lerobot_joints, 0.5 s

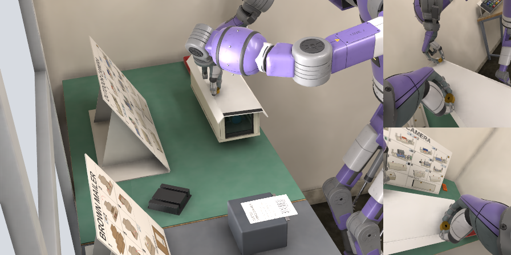R joints 103 56 -84 134 50 -105 106, 436 -208 125, 0 0 -100, 83 -56 0, 21, tips 15 28 124, 23 63 125, 7 63 125, -10 40 66. L joints 105 18 -81 64 115 -78 -68, 528 -20 125, 0 -1 -100, 36 93 -1, 20, tips 15 -28 124, 24 -64 126, 6 -62 126, -10 -40 66. Torso joints 464. Base. Camera 908 1471 959, -17 -83 -53, -97 24 -6
{"right_j1.pos": 102.8, "right_j2.pos": 56.4, "right_j3.pos": -83.8, "right_j4.pos": 134.2, "right_j5.pos": 49.9, "right_j6.pos": -104.7, "right_j7.pos": 106.4, "right_grip.pos": 21, "right_thumb_x.pos": 15.4, "right_thumb_y.pos": 27.7, "right_thumb_z.pos": 124.4, "right_index_x.pos": 23.3, "right_index_y.pos": 63.1, "right_index_z.pos": 125.2, "right_middle_x.pos": 6.7, "right_middle_y.pos": 63.3, "right_middle_z.pos": 125.5, "right_ring_x.pos": -10.0, "right_ring_y.pos": 40.4, "right_ring_z.pos": 65.7, "left_j1.pos": 105.2, "left_j2.pos": 17.6, "left_j3.pos": -80.8, "left_j4.pos": 64.1, "left_j5.pos": 115.3, "left_j6.pos": -78.3, "left_j7.pos": -68.0, "left_grip.pos": 21, "left_thumb_x.pos": 14.6, "left_thumb_y.pos": -27.7, "left_thumb_z.pos": 124.0, "left_index_x.pos": 24.0, "left_index_y.pos": -64.2, "left_index_z.pos": 125.8, "left_middle_x.pos": 6.0, "left_middle_y.pos": -62.1, "left_middle_z.pos": 125.7, "left_ring_x.pos": -9.8, "left_ring_y.pos": -40.5, "left_ring_z.pos": 65.7, "t1.pos": 463.6, "forward.pos": 0.0, "left.pos": 0.0, "turn_left.pos": 0.0}

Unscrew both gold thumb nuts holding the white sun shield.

{"right_j1.pos": 103.9, "right_j2.pos": 74.0, "right_j3.pos": -84.7, "right_j4.pos": 133.3, "right_j5.pos": 59.6, "right_j6.pos": -63.3, "right_j7.pos": 49.1, "right_grip.pos": 3, "right_thumb_x.pos": 15.7, "right_thumb_y.pos": 40.7, "right_thumb_z.pos": 120.9, "right_index_x.pos": 23.2, "right_index_y.pos": 57.8, "right_index_z.pos": 123.6, "right_middle_x.pos": 6.1, "right_middle_y.pos": 57.6, "right_middle_z.pos": 122.8, "right_ring_x.pos": -10.0, "right_ring_y.pos": 40.4, "right_ring_z.pos": 60.6, "left_j1.pos": 111.5, "left_j2.pos": 30.4, "left_j3.pos": -92.4, "left_j4.pos": 94.5, "left_j5.pos": 86.5, "left_j6.pos": -50.4, "left_j7.pos": 4.9, "left_grip.pos": 3, "left_thumb_x.pos": 16.6, "left_thumb_y.pos": -41.0, "left_thumb_z.pos": 121.6, "left_index_x.pos": 23.2, "left_index_y.pos": -55.5, "left_index_z.pos": 123.8, "left_middle_x.pos": 6.0, "left_middle_y.pos": -57.8, "left_middle_z.pos": 123.2, "left_ring_x.pos": -9.7, "left_ring_y.pos": -40.5, "left_ring_z.pos": 60.9, "t1.pos": 462.5, "forward.pos": 0.0, "left.pos": -0.2, "turn_left.pos": 0.0}
